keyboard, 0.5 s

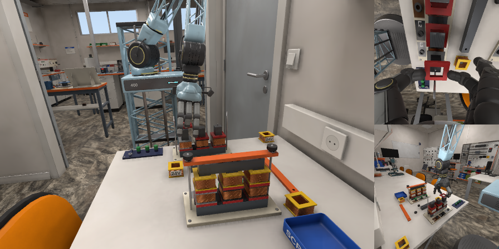R -24 275 771, -17 99 -2, 12 0 -99, 46, tips 0 -36 158, 30 95 176, 0 34 161, -30 96 176. Camera 430, -2 34 94, 100 6 0

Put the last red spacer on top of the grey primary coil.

> a3 f10 w2 k1 x15
